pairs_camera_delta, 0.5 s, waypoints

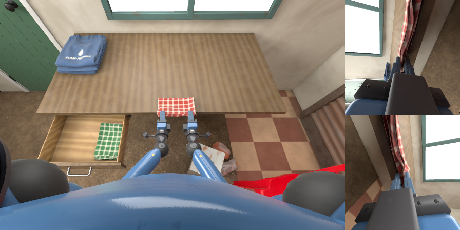R 103 -2 878, 0 -76 65, 0 -65 -76, 13. L -56 -2 877, 0 -76 65, 0 65 76, 14. Base. Camera 1595, 0 -47 -88

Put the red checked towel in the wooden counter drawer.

R: position x=-1 y=-13 z=-52 rotation rx=-17.1 ry=+0.2 rz=-0.4 grip=-7 | L: position x=+0 y=-14 z=-52 rotation rx=-17.4 ry=+0.5 rz=+0.0 grip=-7 | base forward=+0 left=+0 turn_left=+0.0
